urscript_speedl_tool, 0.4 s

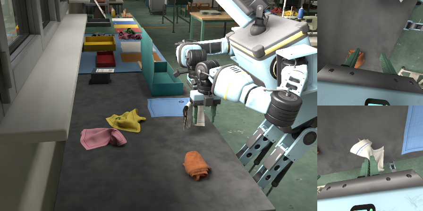R 169 564 1354, 0 100 0, -17 0 99, 3. L 189 560 1165, 0 100 0, 98 0 20, 60. Base. Camera 710, 1 40 92, 100 -2 0

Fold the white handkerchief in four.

speedl(in_tool([-0.008, -0.017, 0.016, 0.00, 0.01, 0.00]), a=5) # right
rq_move(253) # right
speedl(in_tool([0.000, 0.000, 0.000, 0.00, 0.00, 0.00]), a=5) # left
rq_move(116) # left
set_base([0.000, 0.000, 0.000])
